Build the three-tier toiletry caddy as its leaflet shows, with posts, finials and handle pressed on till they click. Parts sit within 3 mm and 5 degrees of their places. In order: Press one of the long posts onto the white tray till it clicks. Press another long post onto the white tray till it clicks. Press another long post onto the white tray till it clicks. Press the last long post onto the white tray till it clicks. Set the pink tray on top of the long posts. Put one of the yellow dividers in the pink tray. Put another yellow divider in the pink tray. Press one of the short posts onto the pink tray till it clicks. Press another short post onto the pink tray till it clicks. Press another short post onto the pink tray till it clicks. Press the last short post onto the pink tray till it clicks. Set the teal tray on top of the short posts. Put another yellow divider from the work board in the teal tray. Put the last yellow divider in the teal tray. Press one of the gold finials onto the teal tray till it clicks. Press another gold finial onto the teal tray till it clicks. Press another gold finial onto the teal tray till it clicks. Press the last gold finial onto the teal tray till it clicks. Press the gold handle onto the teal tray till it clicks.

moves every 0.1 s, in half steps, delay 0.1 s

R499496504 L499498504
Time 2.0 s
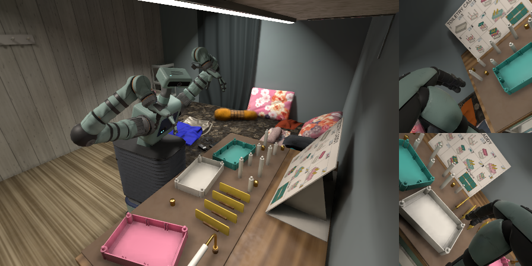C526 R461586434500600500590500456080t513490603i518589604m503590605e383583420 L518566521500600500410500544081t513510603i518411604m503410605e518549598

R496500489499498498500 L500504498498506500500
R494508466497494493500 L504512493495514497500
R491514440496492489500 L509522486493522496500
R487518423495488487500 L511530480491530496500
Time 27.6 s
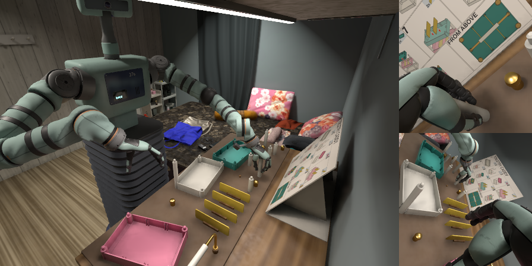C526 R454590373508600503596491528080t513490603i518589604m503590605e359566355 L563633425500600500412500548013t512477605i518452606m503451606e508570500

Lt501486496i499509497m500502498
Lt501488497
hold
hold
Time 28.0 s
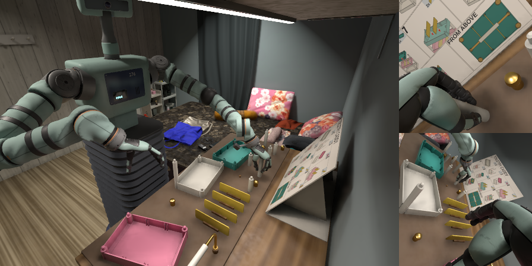C526 R455590373508600503596491528080t513490603i518589604m503590605e359566355 L563633425500600500412500548011t512475604i518453606m503450605e508570500

L498478501
L490462498500504500500
L470458489500512500500t502488497m501504498e511484513
L445462479500520500500e509486512
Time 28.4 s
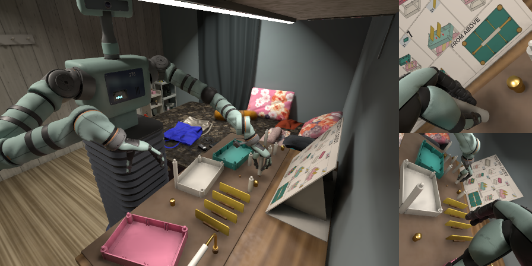C526 R455590373508600503596491528080t513490603i518589604m503590605e359566355 L561628424500600500413500550011t512475604i518453606m503450605e510568503

L427468471500526500500i499509497
L416474464500530500500t502486496i499510496
L412478461500530500500t502485496m500505498
L410478461500530502500
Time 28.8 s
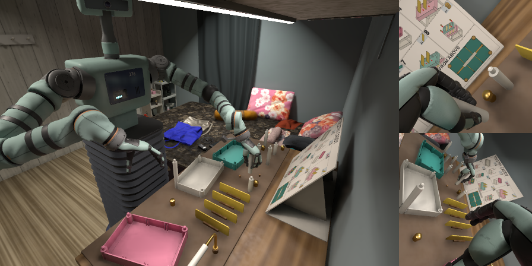C526 R455590373508600503596491528080t513490603i518589604m503590605e359566355 L547622418501600500423501564011t512475604i517453606m504450605e511568505

L410478461500530502500i500510496
L410478461500530502500
L408480462500530500500
L408482462500530500500
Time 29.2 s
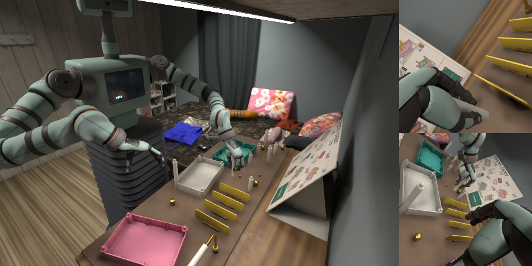C526 R455590373508600503596491528080t513490603i518589604m503590605e359566355 L528618408501600500440501580010t512475605i518453606m503450605e510569502

L410484463500532502500e494494466
L412488463500530502500
L420496465500528500500
L429506471500524500500
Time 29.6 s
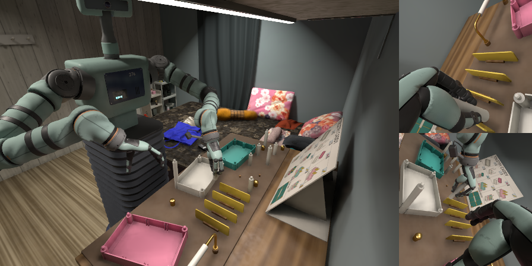C526 R454590373508600503596491528080t513490603i518589604m503590605e359566355 L508616400500600500460500592010t512474605i519454606m503450605e508568495

L455516483500516502500
L481520494500508502500
L496514501
hold
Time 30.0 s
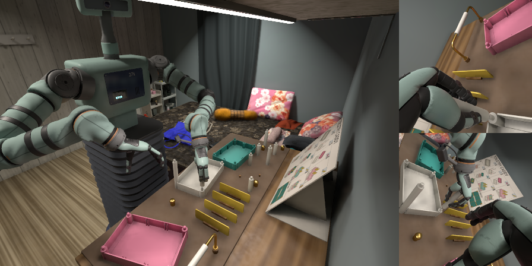C526 R454590373508600503596491528080t513490603i518589604m503590605e359566355 L498619395500600500472500596010t512474605i519454606m503450605e505570490

L499498504
hold
hold
hold
L498500501502500499500
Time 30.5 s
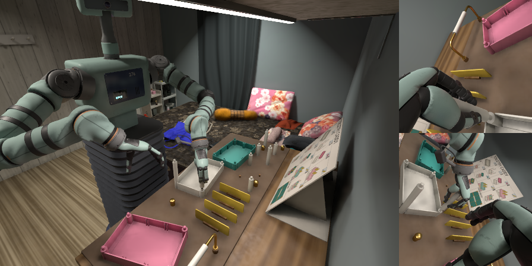C526 R454590373508600503596491528080t513490603i518589604m503590605e359566355 L498620395500600500472500596010t512474605i519454606m503450605e504571490

L498504500503500497500
L500510500
L500514502
L499510504
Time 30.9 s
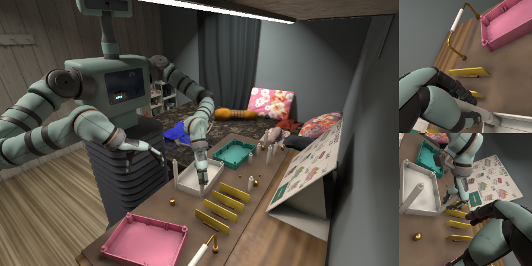C526 R454590373508600503596491528080t513490603i518589604m503590605e359566355 L497622394501600501472499596010t512474605i519454606m503450605e504571489

L499502504500500500500
L500496502
hold
L500498502
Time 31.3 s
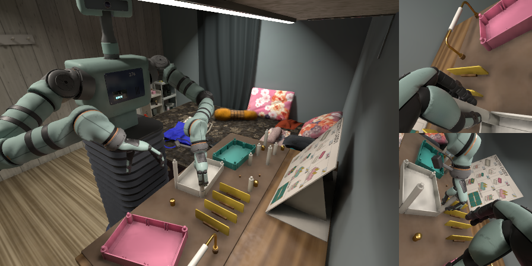C526 R455590373508600503596491528080t513490603i518589604m503590605e359566355 L497623394501600502472499596010t512474605i519454606m503450605e503572489

L500504502502500500500
L500512502504500501500
L500516502504500501500
L501520502504500501500
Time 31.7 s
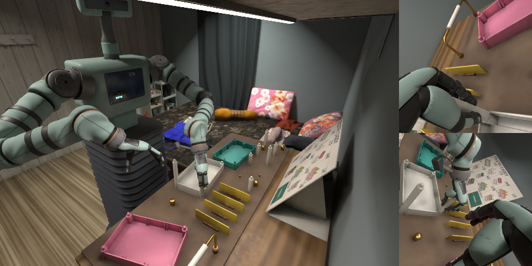C526 R454589373508600503596491528080t513490603i518589604m503590605e359566355 L497624394501600503472497596010t512474605i518454605m503451605e503572488

L501526502506500501500
L501530502
L503526503504498501500
hold
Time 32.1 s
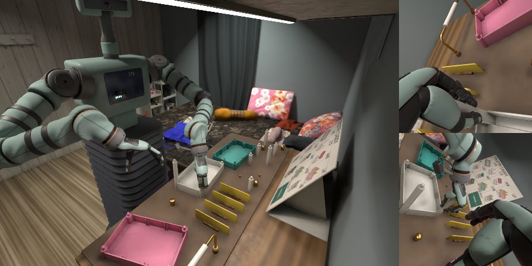C526 R454589374508600503596491528080t513490603i518589604m503590605e360566355 L497626394500600506472495596008t513475605i518456604m503451604e501572486

L503524505502500500500
hold
hold
L503514505t500489497i499505499m500502500
L503506505t500496499i500502500m500501500
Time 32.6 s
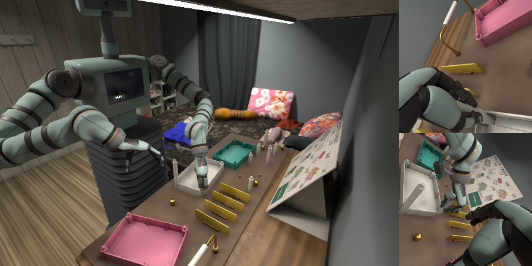C526 R454590373508600503596491528080t513490603i518589604m503590605e360566355 L497626394499600506472494596008t514475605i518457604m503452604e501572486

L503500505t500501500i500499500m500499500
L503496505t500501500i500499499
L501496506t500501500i500498500m500498500
L501496506t500502500i500497500m500497500
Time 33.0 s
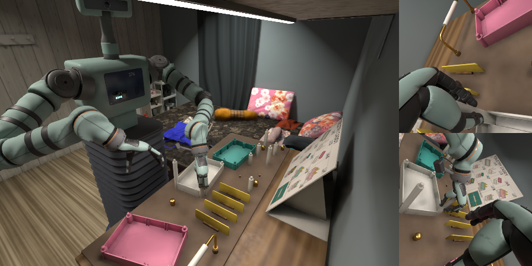C526 R455590373508600503596491528080t513490603i518589604m503590605e360566355 L497626394499600507472493596011t514477605i518456605m503451604e502572486

Lt499505499i500492500m500494500
L501494504t499509499i501481500m500489500
L499486504i499479500m500488501
L500472502i499488500
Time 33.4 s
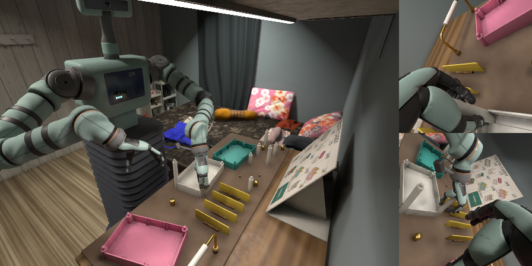C526 R454590373508600503596491528080t513490603i518589604m503590605e359566355 L498625394500600507472493596024t514482604i519447605m503444604e502571487

L500444502i499497500
L500420502
L497408503
L504408507500498500500
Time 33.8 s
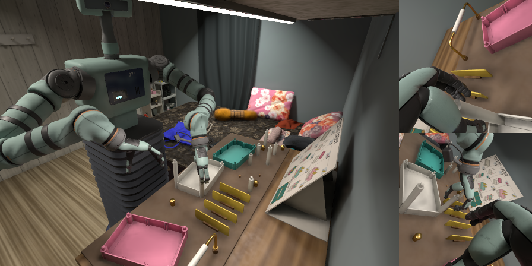C526 R455590373508600503596491528080t513490603i518589604m503590605e359566355 L498614394500600507472494596038t513486604i518435605m503436605e505567487

L531432524500490500500
L564460543498482500500e530472540
L582484556498478500500
L588496561498476500500
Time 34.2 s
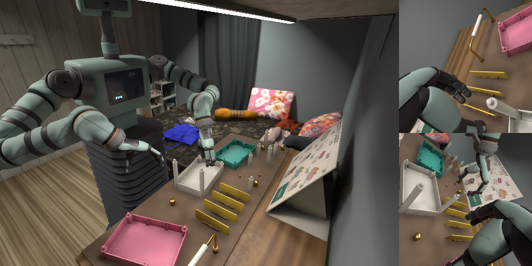C526 R454590373508600503596491528080t513490603i518589604m503590605e359566355 L505600399500600506465494593039t513487604i518436605m503436605e510559491

L590500562498474500500
L590502562498474500500
L588506561499476498500
L589506559499476498500
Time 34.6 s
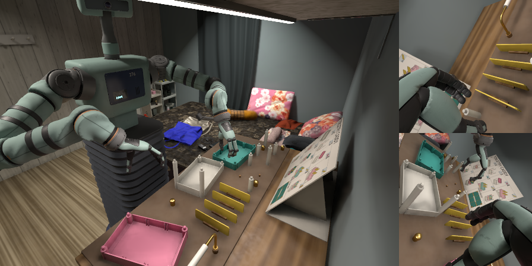C526 R455590373508600503596491528080t513490603i518589604m503590605e359566355 L525600412499600504448496585039t513487604i518436605m503436605e515558504

L588508561499474498500
L588506561499474498500
L588506561498476500500
L589506559498476500500
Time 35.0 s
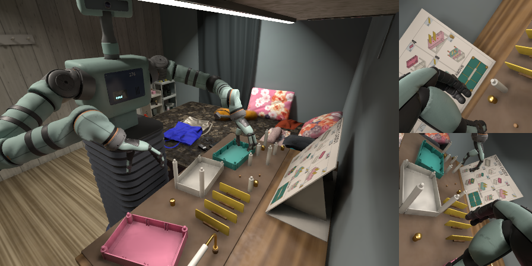C526 R455590373508600503596491528080t513490603i518589604m503590605e359566355 L544602425499600503432498574039t513487604i518436605m503436605e516557515

L589508559499474498500
L589508559499474498500
L587508559499474498500
L581512558499476498500
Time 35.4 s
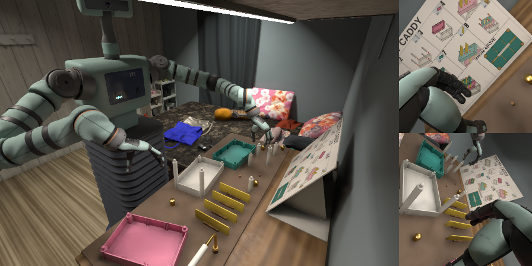C526 R455590373508600503596491528080t513490603i518589604m503590605e359566355 L564604438499600501420499560039t513487604i518436605m503436605e516557520

L560524543499482498500
L535532527499490498500
L514520511
L503504503500498498500
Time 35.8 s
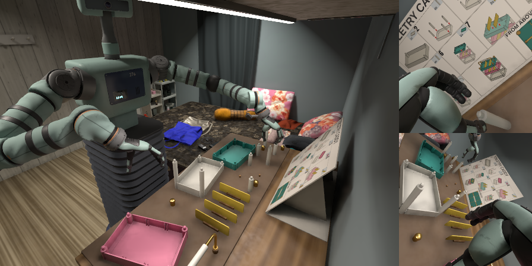C526 R455590373508600503596491528080t513490603i518589604m503590605e359566355 L578610447500600500412500548039t513487604i518436605m503436605e516558520

hold
L496496501
hold
hold
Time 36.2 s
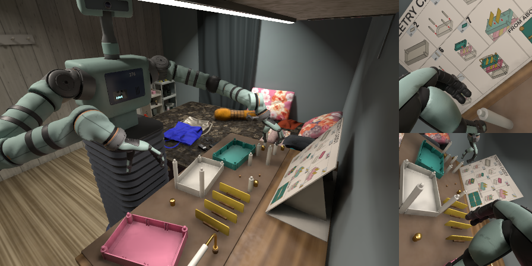C526 R455590373508600503596491528080t513490603i518589604m503590605e359566355 L579611447500600500412500547039t513487604i518436605m503436605e516559520

L498526500t500497501i500502501m500503500
L498558500t500495501i500504501m500505500
L498574501i500505500m500505500
L498576501t500495500i500506500m500505500
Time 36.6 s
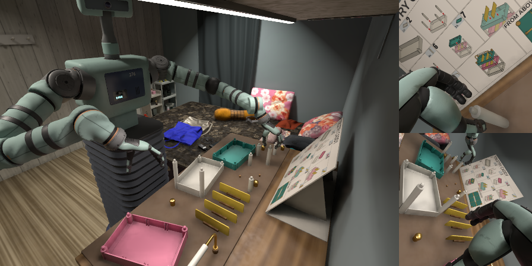C526 R455590373508600503596491528080t513490603i518589604m503590605e359566355 L579617447500600500412500547034t513485605i518437606m503438605e515562518

L498564501500500500500t499494500i500506500m500505500
L498546501i500506500m500505500
L498522501t500494500i500506500m500505500
Lt500495500i500506500m500505500
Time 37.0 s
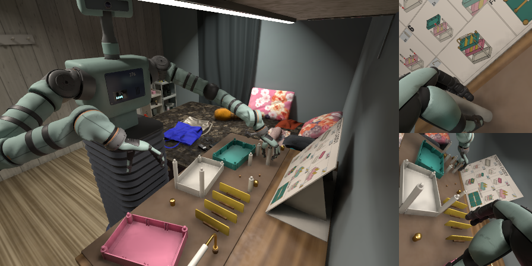C526 R455590373508600503596491528080t513490603i518589604m503590605e359566354 L579632447500600500412500547021t513478605i518444606m503444605e512568513

Lt500494500i500506500m500505500
Lt500494500i500507500m500505500
Lt500497499i500503499m500501499
Lt501492498i500505498m500502499
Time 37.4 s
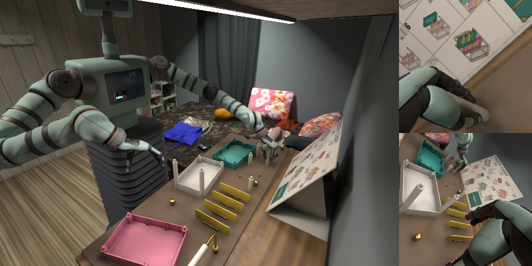C526 R455590373508600503596491528080t513490603i518589604m503590605e359566355 L579633447500600500412500547013t513475606i518450606m503449606e512568513

Lt501486495i499507496m500503498
Lt502484494i499510496m500505498
hold
Lt501487496i499509497
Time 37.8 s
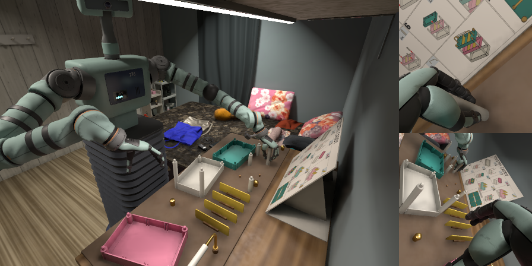C526 R455590373508600503596491528080t513490603i518589604m503590605e359566355 L579633447500600500412500547010t513473605i518450605m503449605e512568513

Lt501489497i499508498m501504499
hold
L499494504
L499476506500502500500e506486508
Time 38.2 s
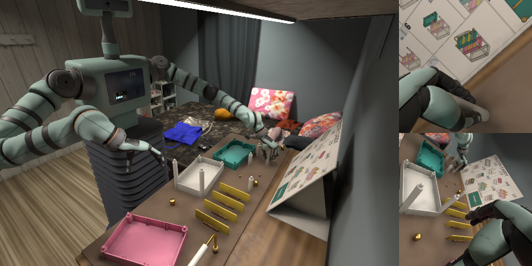C526 R455590373508600503596491528080t513490603i518589604m503590605e359566355 L579633447500600500412500547011t513474605i518451606m503449606e512568513

L497458514500504500500e511478525
L487454538500514500500e511478560
L473456562500526500500
L444464565500532502500t501487496i500508497m500504498
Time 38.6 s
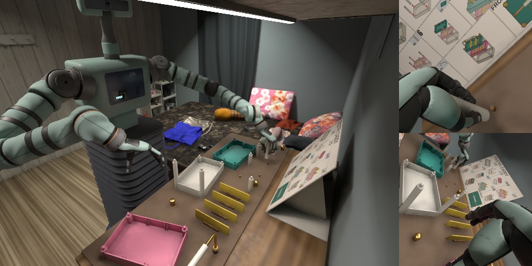C526 R455590373508600503596491528080t513490603i518589604m503590605e359566355 L577625453501600500416500554011t513474605i517451606m503450606e514565521

L416472554500534502500t501486496i500509497m500505498
L399476536500534502500t501484495i499510496
L393480520500536502500
L389484509500536502500
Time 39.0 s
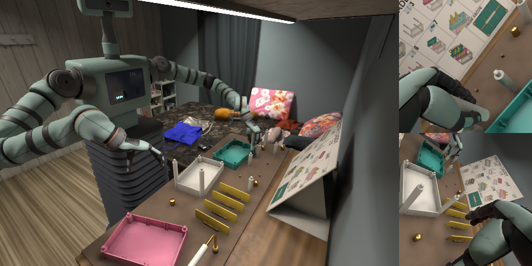C526 R455589374508600503596491528080t513490603i518589604m503590605e359566355 L559619463501600500432501573010t513473605i518451606m503450606e512560543

L388486503500534502500
L388488497500534502500
L387488492500536502500
L388490487501536502500
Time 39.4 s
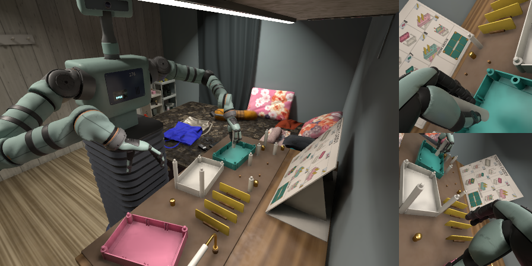C526 R455590373508600503596491528080t513490603i518589604m503590605e359566355 L535617463501600500453501588010t512473605i517451606m503450606e508556553

L391492483501534502500
L390494479500534502500
L391496475500536502500
L398500472500534502500
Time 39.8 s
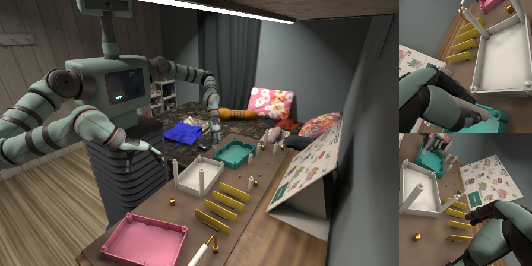C526 R455590373508600503596491528080t513490603i518589604m503590605e359566355 L512616458501600500477500597010t512473605i517451606m503450606e507557554

L410506473500530502500
L439516482500520502500
L469522491500510500500t502487496i500508497
L488516497t501488497i500507498
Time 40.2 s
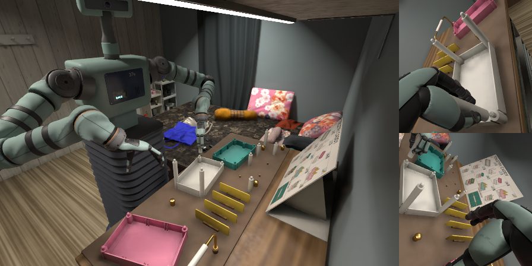C526 R455590373508600503596491528080t513490603i518589604m503590605e359566355 L495618453500600500496500600010t512473605i517451606m503450606e508563549

L496504501500502502500t501489497i500506498m501504498
hold
hold
L500500500
